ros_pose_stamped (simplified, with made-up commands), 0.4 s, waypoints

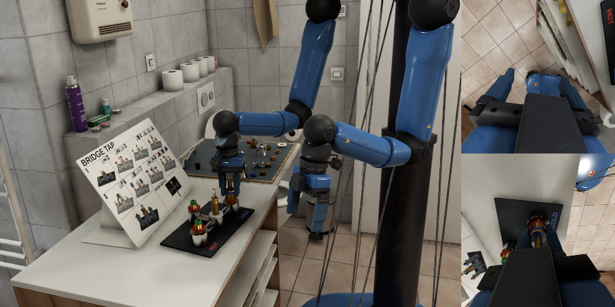R 513 -109 985, 0 0 -100, -79 62 0, 33. L 464 215 1032, 20 0 -98, 0 -100 0, 94. Base. Camera 1003 980 1564, -39 -85 -36, -90 44 -7
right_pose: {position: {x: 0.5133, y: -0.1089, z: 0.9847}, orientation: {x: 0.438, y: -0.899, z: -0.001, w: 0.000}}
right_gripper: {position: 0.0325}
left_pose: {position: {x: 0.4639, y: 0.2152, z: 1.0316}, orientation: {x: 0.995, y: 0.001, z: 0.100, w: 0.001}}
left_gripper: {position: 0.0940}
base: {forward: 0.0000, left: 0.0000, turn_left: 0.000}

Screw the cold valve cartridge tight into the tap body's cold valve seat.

right_pose: {position: {x: 0.5136, y: -0.1089, z: 0.9844}, orientation: {x: 0.430, y: -0.903, z: -0.001, w: 0.001}}
right_gripper: {position: 0.0465}
left_pose: {position: {x: 0.4639, y: 0.2150, z: 1.0316}, orientation: {x: 0.995, y: 0.001, z: 0.100, w: 0.001}}
base: {forward: 0.0000, left: 0.0002, turn_left: 0.000}
